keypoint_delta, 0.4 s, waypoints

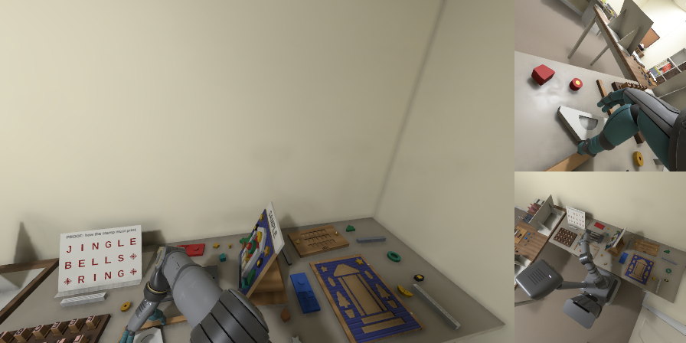R -301 601 261, 0 100 0, -68 0 -73, 66, tips 12 0 105, 20 79 105, 5 79 106. Base. Camera 634, 0 39 92, 100 0 0

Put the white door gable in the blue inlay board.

R500516500497500497503500503t500501500i500500500m500500500 B500500500
